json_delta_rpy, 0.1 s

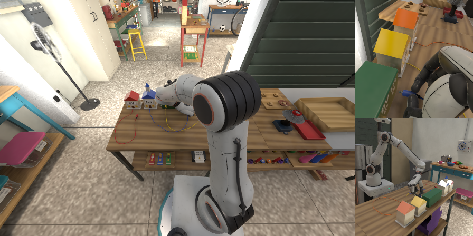R 615 123 901, 42 -1 -91, -1 -100 0, 0, tips 24 52 155, 26 79 156, 9 64 90, -14 61 81, -31 58 74. Camera 18 162 1516, 64 4 -77, 6 -100 0

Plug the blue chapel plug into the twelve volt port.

{"arm": {"position": {"x": 2.0, "y": 0.4, "z": 0.0}, "rotation": {"roll": -0.1, "pitch": 0.9, "yaw": 0.0}, "middle": {"middle_x": 0.0, "middle_y": -1.1, "middle_z": 0.8}}}
